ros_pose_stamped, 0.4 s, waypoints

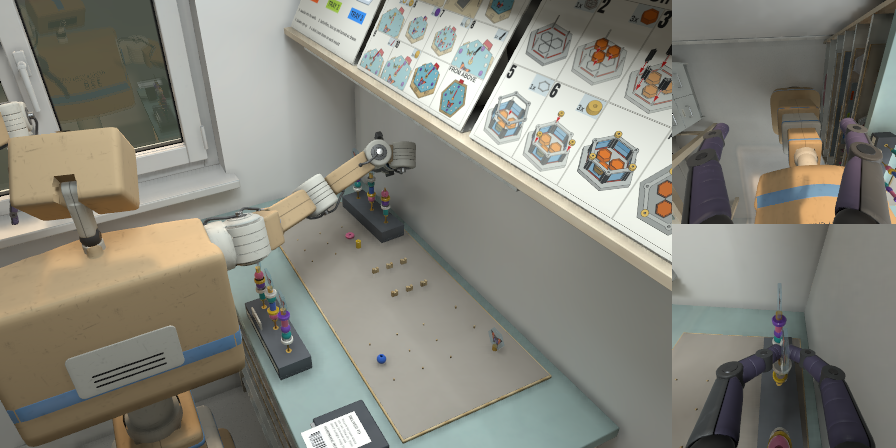R 399 -776 201, 84 -4 -55, -2 -100 4, 0, tips 0 -9 145, 0 8 146. L 397 98 321, 0 0 -100, 0 -100 0, 126, tips 0 75 146, 0 -74 147. Base. Camera -927 -86 1001, 77 -32 -56, -42 -91 -5
right_pose: {position: {x: 0.3987, y: -0.7757, z: 0.2013}, orientation: {x: 0.879, y: -0.001, z: 0.476, w: 0.020}}
right_gripper: {position: 0.0000}
right_thumb: {thumb_x: 0.0000, thumb_y: -0.0088, thumb_z: 0.1450}
right_index: {index_x: 0.0000, index_y: 0.0075, index_z: 0.1463}
left_pose: {position: {x: 0.3974, y: 0.0979, z: 0.3207}, orientation: {x: -1.000, y: 0.000, z: 0.001, w: 0.001}}
left_gripper: {position: 0.1261}
left_thumb: {thumb_x: 0.0000, thumb_y: 0.0746, thumb_z: 0.1460}
left_index: {index_x: 0.0000, index_y: -0.0741, index_z: 0.1465}
base: {forward: 0.0000, left: 0.0000, turn_left: 0.000}

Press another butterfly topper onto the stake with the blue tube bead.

right_pose: {position: {x: 0.3985, y: -0.7759, z: 0.2000}, orientation: {x: 0.879, y: -0.001, z: 0.476, w: 0.019}}
right_gripper: {position: 0.0178}
right_thumb: {thumb_x: 0.0000, thumb_y: -0.0221, thumb_z: 0.1455}
right_index: {index_x: 0.0000, index_y: 0.0208, index_z: 0.1464}
left_pose: {position: {x: 0.3974, y: 0.0979, z: 0.3206}, orientation: {x: -1.000, y: 0.000, z: 0.001, w: 0.002}}
base: {forward: -0.0002, left: 0.0000, turn_left: 0.000}
